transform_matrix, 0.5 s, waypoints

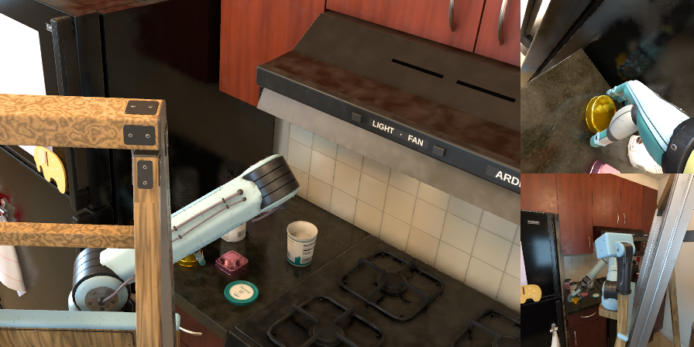R 644 -219 927, 23 -19 -95, 65 76 0, 90, tips 15 -6 124, 21 100 126, 4 99 125, -12 101 122, -27 92 108. Camera -928 -332 2127, 86 -5 -50, -2 -100 5
matrix: -0.729 0.645 0.230 0.644 0.617 0.764 -0.188 -0.219 -0.297 0.005 -0.955 0.927; gripper: 0.090; thumb: 0.015 -0.006 0.124; index: 0.021 0.100 0.126; middle: 0.004 0.099 0.125; ring: -0.012 0.101 0.122; little: -0.027 0.092 0.108

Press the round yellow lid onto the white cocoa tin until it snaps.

matrix: -0.729 0.645 0.230 0.644 0.617 0.764 -0.189 -0.219 -0.297 0.005 -0.955 0.925; gripper: 0.067; thumb: 0.015 0.006 0.125; index: 0.021 0.094 0.126; middle: 0.004 0.094 0.125; ring: -0.012 0.092 0.122; little: -0.027 0.093 0.108
